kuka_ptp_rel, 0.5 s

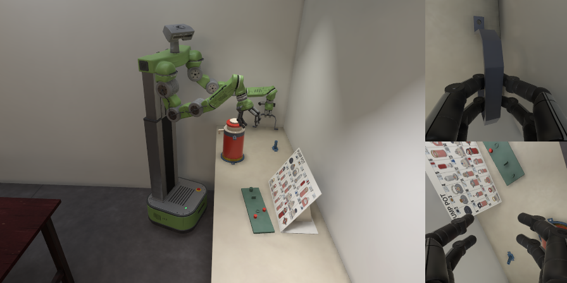R joints 3 21 80 36 121 147 -58, 640 -223 406, 40 -2 -91, -91 7 -41, 64, tips 19 -40 146, 18 40 146, -18 40 146, -18 -40 146. L joints 29 50 20 21 131 106 42, 599 556 133, -7 27 -96, -23 93 28, 0, tips 18 7 144, 18 -4 143, -18 -5 143, -18 5 143. Torso joints 706. Base. Camera 960 -1622 1086, -32 81 -49, 93 38 2

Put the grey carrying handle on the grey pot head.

R: GRIP(64.2)
L: PTP_REL {A1 -1.53, A2 -13.66, A3 14.54, A4 5.61, A5 -3.94, A6 8.81, A7 -4.54}
L: SET_thumb({thumb_x 0.0, thumb_y -1.0, thumb_z -0.3})
L: SET_index({index_x 0.0, index_y 1.2, index_z -1.2})
L: SET_middle({middle_x 0.0, middle_y 1.1, middle_z -0.5})
L: SET_ring({ring_x 0.0, ring_y -1.3, ring_z -0.4})
